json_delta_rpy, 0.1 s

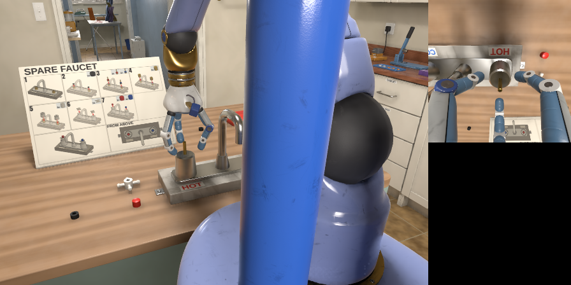R 483 78 963, 1 0 -100, 48 88 0, 62, tips 0 -39 146, 34 19 147, -34 19 147. Base. Camera -218 254 1290, 86 -31 -41, -34 -94 -1

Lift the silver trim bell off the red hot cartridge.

{"arm": {"position": {"x": 0.0, "y": 0.0, "z": -8.0}}}
